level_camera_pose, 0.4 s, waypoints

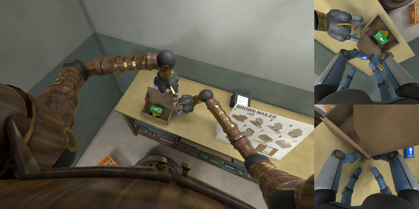R 148 872 457, -51 85 15, 40 7 92, 52, tips 0 -36 178, 36 0 179, 0 36 178, -36 0 179. L 57 641 457, 7 98 16, -39 18 -91, 62, tips 0 12 179, 25 -1 179, 0 -70 179, -24 0 179. Base. Camera 917, 0 87 49, 100 0 0
R537718364449585515540507592052t500500500i500500500m500500500r500500500 L514660364507598516461518409062t500500500i500500500m500500500r500500500 B500500500

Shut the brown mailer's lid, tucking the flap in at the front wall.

R537718364449585515538507592052 L510664355508598519461521410064t500501500i501503501r499502500
